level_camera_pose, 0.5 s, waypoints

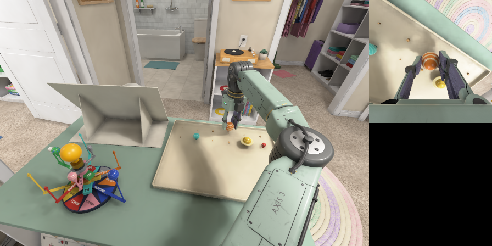R 202 471 603, 0 100 0, 93 0 36, 39. Base. Camera 531, 0 61 79, 100 0 0
R551618401500600500593500536039 B500500500

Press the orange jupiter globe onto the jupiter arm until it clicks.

R520601372500600500594500535030
